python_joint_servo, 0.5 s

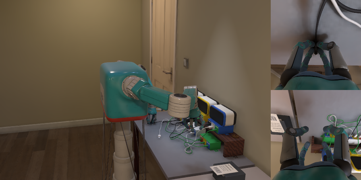R joints 43 84 -45 135 78 -81 11, 349 -331 215, 16 2 -99, 62 78 12, 55, tips 0 -34 123, 34 0 123, 0 34 123, -34 0 123. L joints 57 61 -98 123 58 -63 -141, 270 264 13, -7 1 -100, 71 -70 -6, 14, tips 0 13 123, 13 0 123, 0 -15 124, -15 0 124. Torso joints 508. Base. Camera -276 -1568 816, 22 94 -27, 97 -23 -1
right.servo_j([0.748, 1.458, -0.792, 2.356, 1.364, -1.416, 0.185])
right.gripper.move(0.055)
right.move_thumb(0.000, -0.034, 0.123)
right.move_index(0.034, 0.000, 0.123)
right.move_middle(0.000, 0.034, 0.123)
right.move_ring(-0.034, 0.000, 0.123)
left.servo_j([0.988, 1.056, -1.708, 2.153, 1.006, -1.098, -2.468])
left.gripper.move(0.014)
left.move_thumb(0.000, 0.013, 0.123)
left.move_index(0.013, 0.000, 0.123)
left.move_middle(0.000, -0.015, 0.124)
left.move_ring(-0.015, 0.000, 0.124)
torso.move(0.508)
base.move(0.000, 0.000, 0.000)

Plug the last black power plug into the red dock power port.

right.move_thumb(0.000, -0.035, 0.123)
right.move_middle(0.000, 0.035, 0.123)
left.servo_j([0.986, 1.057, -1.710, 2.152, 1.008, -1.098, -2.469])
left.gripper.move(0.000)
left.move_thumb(0.000, -0.009, 0.109)
left.move_index(-0.018, 0.000, 0.102)
left.move_middle(0.000, 0.015, 0.103)
left.move_ring(0.014, 0.000, 0.103)
